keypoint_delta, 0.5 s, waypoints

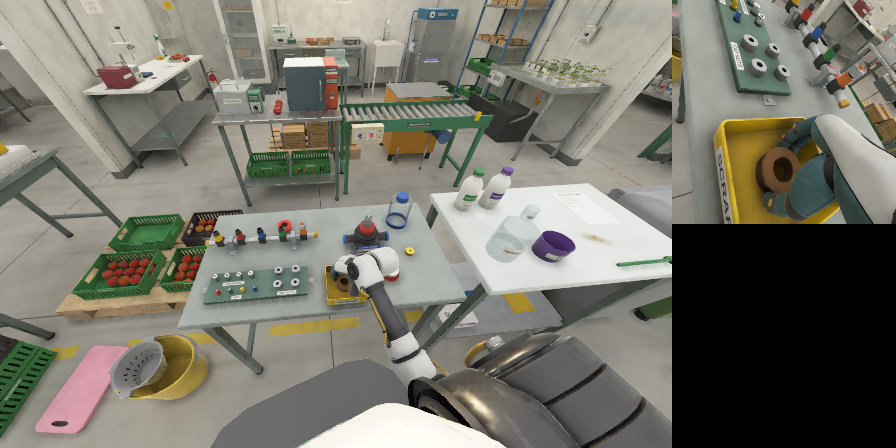R 28 694 391, 0 100 0, -79 0 61, 51, tips 14 13 125, 24 79 125, 6 79 125, -10 43 56, -22 42 51. Base. Head -22 46. Camera 685, 0 72 69, 100 0 0

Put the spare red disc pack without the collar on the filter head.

R501461500512501492488501509t501494500i500509500m500508500r500497508l500499505 B500500500
